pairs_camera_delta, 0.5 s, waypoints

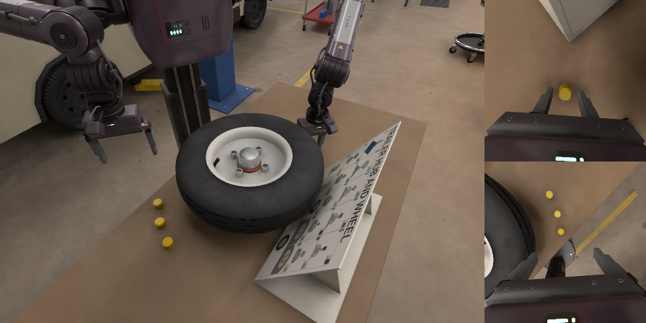R -277 -20 660, 4 69 72, -98 18 -12, 110. L 238 -48 935, 4 71 71, -98 18 -13, 48. Base. Camera 664, -4 -71 -71

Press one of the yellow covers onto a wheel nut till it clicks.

R: position x=+0 y=+0 z=+0 | L: position x=+1 y=+6 z=+5 rotation rx=-0.1 ry=+0.0 rz=+0.0 grip=-32 | base forward=+0 left=+0 turn_left=+0.0
